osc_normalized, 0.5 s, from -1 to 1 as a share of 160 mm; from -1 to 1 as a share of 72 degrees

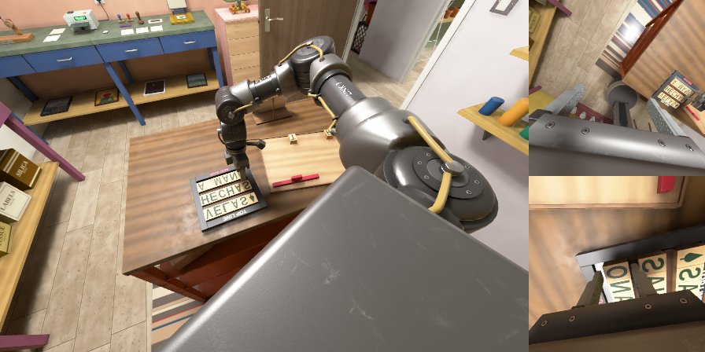R 500 -304 902, 0 0 -100, -94 34 0, 49. L 584 237 1314, 1 0 -100, 0 -100 0, 110. Base. Head -43 53. Camera 88 -51 1490, 45 -41 -79, -68 -73 -1

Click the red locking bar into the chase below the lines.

[-0.178, -0.164, 0.215, 0.000, -0.003, -0.019, 0.65, 0.000, 0.000, 0.000, 0.000, 0.000, 0.000, -1.00, 0.000, 0.000, 0.000, 0.000, 0.000]
